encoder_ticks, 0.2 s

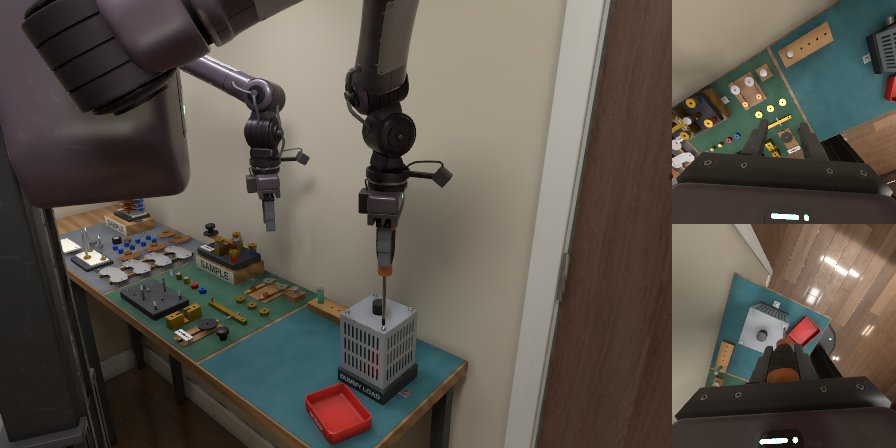R joints 116 7 -132 103 -47 17 -145, 440 -32 301, 0 0 -100, -53 -85 0, 29. L joints 96 84 -122 125 -68 -14 -57, 314 341 248, 0 0 -100, -9 -100 0, 44. Torso joints 944. Base. Camera 116 -721 647, 30 88 -36, 94 -33 -1
3362,2129,543,3215,1509,2240,394,29,3145,3009,657,3475,1275,1886,1399,44,944,0,0,2048

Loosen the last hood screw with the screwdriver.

3323,2160,592,3205,1447,2216,662,0,3145,3009,656,3475,1275,1886,1399,44,944,0,0,2048
